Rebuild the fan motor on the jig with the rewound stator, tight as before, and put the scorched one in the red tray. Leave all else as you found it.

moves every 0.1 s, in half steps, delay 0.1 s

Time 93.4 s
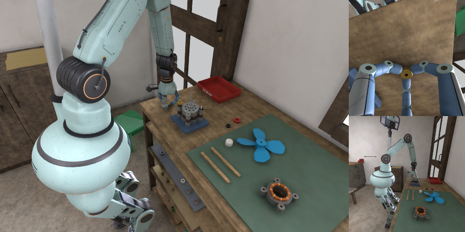C539 R492667473500600500525500597023t500480632i517509632m483509632e477522449

R500470500t500494500i506504500m495504500
R500440500t500496501i504503501
R500404498m498502501
R502384494498498500500
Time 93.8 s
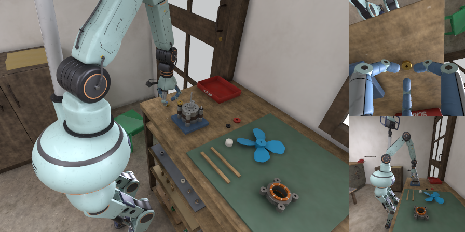C539 R493655473501600500525499597033t500475632i521512632m479512632e472514442

R511378474498496502500
R525388449500494502500
R540406425500492500500
R547426409498492500500
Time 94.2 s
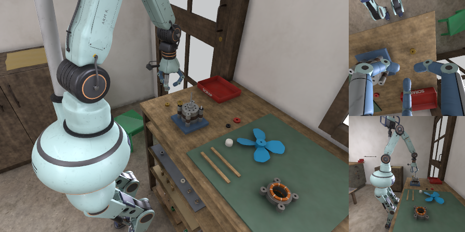C539 R498631464500600501520499598034t500475633i521512633m479513633e461500423

R547446403498492500500
R545470409498492500500
R532514437498494500500
R515554470498496500500
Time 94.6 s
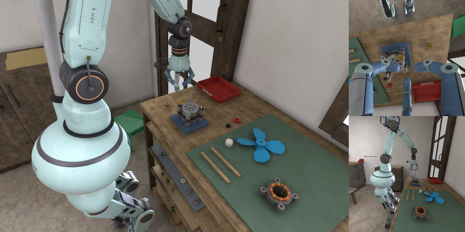C539 R507625446500600501515499599034t500475633i521512633m479513633e459497414

R506572492
R502570498
R500564498
R500552498
